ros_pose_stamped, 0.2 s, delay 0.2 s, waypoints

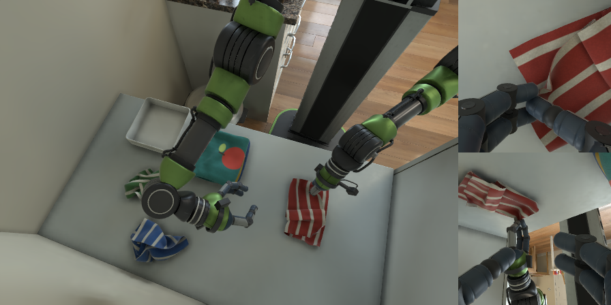R 594 -148 192, -60 43 -67, -54 -84 -6, 36, tips 0 -27 145, 12 26 147, -12 26 147. L 428 34 43, 0 0 -100, 96 -30 0, 0, tips 0 1 140, 12 -5 144, -12 -3 143. Base. Camera 709 -109 831, -32 -20 -93, -43 90 -5
right_pose: {position: {x: 0.5940, y: -0.1475, z: 0.1924}, orientation: {x: -0.880, y: 0.249, z: 0.379, w: 0.138}}
right_gripper: {position: 0.0364}
right_thumb: {thumb_x: 0.0000, thumb_y: -0.0272, thumb_z: 0.1454}
right_index: {index_x: 0.0115, index_y: 0.0263, index_z: 0.1468}
right_middle: {middle_x: -0.0115, middle_y: 0.0263, middle_z: 0.1467}
left_pose: {position: {x: 0.4281, y: 0.0341, z: 0.0428}, orientation: {x: -0.805, y: -0.593, z: 0.001, w: 0.000}}
left_gripper: {position: 0.0000}
left_thumb: {thumb_x: 0.0000, thumb_y: 0.0009, thumb_z: 0.1396}
left_index: {index_x: 0.0115, index_y: -0.0053, index_z: 0.1441}
left_middle: {middle_x: -0.0115, middle_y: -0.0028, middle_z: 0.1426}
base: {forward: 0.0000, left: 0.0000, turn_left: 0.000}

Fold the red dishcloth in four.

right_pose: {position: {x: 0.5939, y: -0.1476, z: 0.1923}, orientation: {x: -0.881, y: 0.254, z: 0.375, w: 0.136}}
right_gripper: {position: 0.0372}
right_thumb: {thumb_x: 0.0000, thumb_y: -0.0279, thumb_z: 0.1458}
right_index: {index_x: 0.0115, index_y: 0.0257, index_z: 0.1465}
right_middle: {middle_x: -0.0115, middle_y: 0.0257, middle_z: 0.1464}
left_pose: {position: {x: 0.4504, y: 0.0427, z: 0.0594}, orientation: {x: -0.738, y: -0.675, z: 0.002, w: 0.001}}
left_gripper: {position: 0.0328}
left_thumb: {thumb_x: 0.0000, thumb_y: 0.0255, thumb_z: 0.1453}
left_index: {index_x: 0.0115, index_y: -0.0248, index_z: 0.1467}
left_middle: {middle_x: -0.0115, middle_y: -0.0228, middle_z: 0.1466}
base: {forward: 0.0002, left: 0.0000, turn_left: 0.000}
